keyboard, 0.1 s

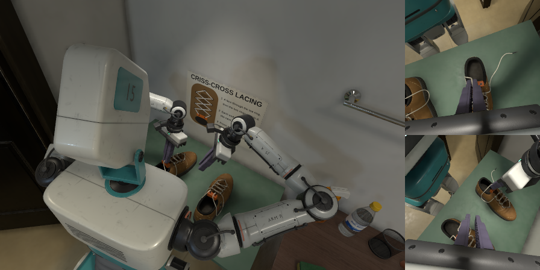R 62 676 542, -42 91 5, 12 1 99, 14. L -93 773 644, -18 97 -18, -71 0 71, 4. Base. Camera 924, 6 68 73, 100 -9 0

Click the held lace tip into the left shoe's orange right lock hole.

L> f2 x4
